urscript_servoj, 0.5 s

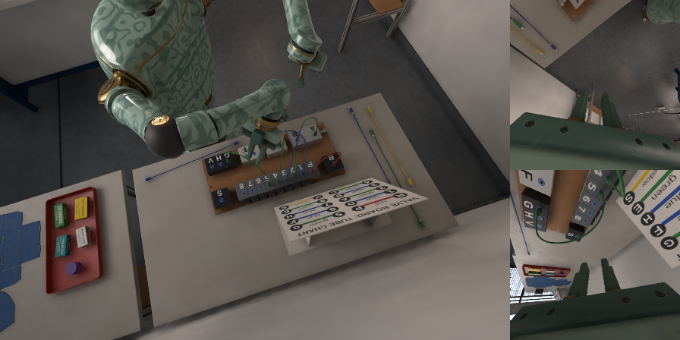R joints 122 22 -117 91 -133 140 -76, 481 -230 1105, -10 -59 -80, 99 -14 -1, 24. L joints 128 10 -125 82 -109 114 -76, 525 162 1106, 4 48 -87, -99 11 1, 24. Torso joints 341. Base. Camera 643 -466 1801, -19 27 -94, 91 40 -7
servoj([2.1339, 0.3911, -2.0391, 1.5933, -2.3183, 2.4403, -1.3318]) # right
rq_move(200) # right
servoj([2.2353, 0.1812, -2.1842, 1.4231, -1.9028, 1.9904, -1.3345]) # left
rq_move(200) # left
set_torso([0.341])
set_base([0.000, 0.000, 0.0000])

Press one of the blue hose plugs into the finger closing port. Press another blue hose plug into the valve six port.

servoj([2.1367, 0.4005, -2.0350, 1.6093, -2.3198, 2.4413, -1.3238]) # right
servoj([2.2399, 0.1744, -2.1862, 1.4295, -1.9046, 1.9961, -1.3283]) # left
set_base([-0.016, 0.001, -0.0446])
